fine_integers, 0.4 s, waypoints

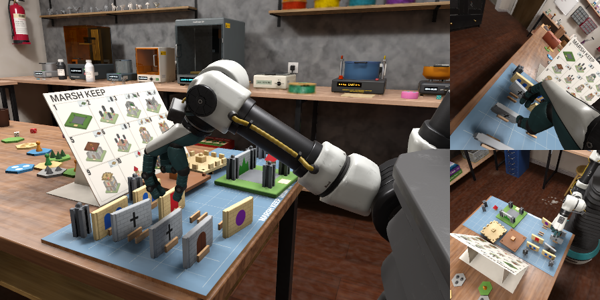R 490 -289 115, 0 0 -100, 99 -17 0, 24, tips 15 27 124, 24 67 125, 7 66 125, -10 40 66, -21 39 60. Base. Camera 224 235 357, 28 -92 -27, -96 -29 0
48953,-28870,11511,24002,20180,-6,2430,1498,2713,12427,2383,6655,12537,682,6631,12533,-986,4011,6602,-2098,3931,5981,0,0,0

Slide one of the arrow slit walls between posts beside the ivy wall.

49022,-27992,9527,23966,20237,-31,2445,1498,2684,12451,2383,6737,12550,680,6637,12530,-992,4021,6589,-2139,3948,5911,-1,-6,1
